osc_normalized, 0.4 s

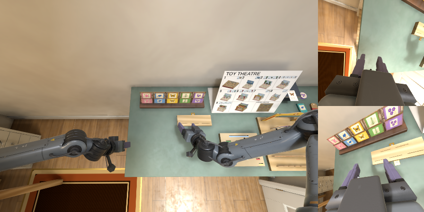R 392 -154 130, 68 21 -71, 1 -96 -28, 72. L 290 181 137, 17 -30 -94, 0 -95 31, 36. Base. Head 0 69. Camera 216 0 890, 36 0 -93, 0 -100 0

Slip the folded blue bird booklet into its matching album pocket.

[-0.196, -0.170, 0.024, 0.038, 0.063, 0.005, -0.52, 0.000, 0.000, 0.000, 0.000, 0.000, 0.000, 0.24, 0.000, 0.000, 0.000, 0.000, 0.000]
